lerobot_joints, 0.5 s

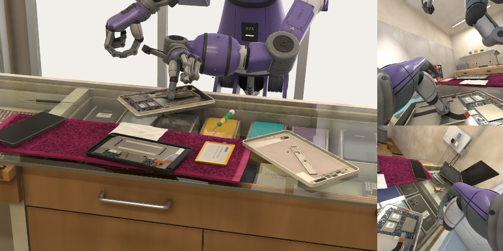R joints 145 37 -120 95 74 -93 115, 580 -258 99, 3 -6 -100, 47 -88 7, 0, tips 18 40 106, 20 51 108, 7 44 67, -10 41 60. L joints 83 -9 -80 75 144 102 -71, 609 -108 46, 82 7 -57, -45 -54 -71, 49, tips 13 -2 120, 15 -89 124, 6 -43 74, -10 -40 66. Torso joints 421. Camera 1964 187 538, -90 -18 -39, -20 98 2
{"right_j1.pos": 144.6, "right_j2.pos": 36.8, "right_j3.pos": -120.2, "right_j4.pos": 94.9, "right_j5.pos": 73.7, "right_j6.pos": -93.1, "right_j7.pos": 115.2, "right_grip.pos": 0, "right_thumb_x.pos": 17.7, "right_thumb_y.pos": 39.7, "right_thumb_z.pos": 106.4, "right_index_x.pos": 19.5, "right_index_y.pos": 50.9, "right_index_z.pos": 107.9, "right_middle_x.pos": 6.7, "right_middle_y.pos": 44.3, "right_middle_z.pos": 66.8, "right_ring_x.pos": -10.0, "right_ring_y.pos": 41.3, "right_ring_z.pos": 59.5, "left_j1.pos": 82.9, "left_j2.pos": -9.2, "left_j3.pos": -79.5, "left_j4.pos": 75.1, "left_j5.pos": 144.0, "left_j6.pos": 101.7, "left_j7.pos": -70.9, "left_grip.pos": 51, "left_thumb_x.pos": 13.0, "left_thumb_y.pos": -1.9, "left_thumb_z.pos": 119.6, "left_index_x.pos": 15.0, "left_index_y.pos": -89.4, "left_index_z.pos": 124.1, "left_middle_x.pos": 5.9, "left_middle_y.pos": -43.2, "left_middle_z.pos": 73.8, "left_ring_x.pos": -9.8, "left_ring_y.pos": -39.9, "left_ring_z.pos": 65.7, "t1.pos": 421.0}

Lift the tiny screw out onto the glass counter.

{"right_j1.pos": 141.8, "right_j2.pos": 37.6, "right_j3.pos": -120.9, "right_j4.pos": 96.4, "right_j5.pos": 71.2, "right_j6.pos": -91.7, "right_j7.pos": 117.7, "right_grip.pos": 0, "right_thumb_x.pos": 18.4, "right_thumb_y.pos": 42.2, "right_thumb_z.pos": 105.0, "right_index_x.pos": 20.0, "right_index_y.pos": 48.0, "right_index_z.pos": 106.3, "right_middle_x.pos": 6.7, "right_middle_y.pos": 44.3, "right_middle_z.pos": 66.6, "right_ring_x.pos": -10.0, "right_ring_y.pos": 41.4, "right_ring_z.pos": 59.5, "left_j1.pos": 82.7, "left_j2.pos": -9.2, "left_j3.pos": -79.9, "left_j4.pos": 74.7, "left_j5.pos": 144.0, "left_j6.pos": 101.5, "left_j7.pos": -70.8, "left_grip.pos": 62, "left_thumb_x.pos": 8.7, "left_thumb_y.pos": 8.1, "left_thumb_z.pos": 118.0, "left_index_x.pos": 15.4, "left_index_y.pos": -89.2, "left_index_z.pos": 124.3, "left_middle_x.pos": 5.8, "left_middle_y.pos": -43.2, "left_middle_z.pos": 73.9, "left_ring_x.pos": -9.8, "left_ring_y.pos": -40.0, "left_ring_z.pos": 65.4, "t1.pos": 420.7}
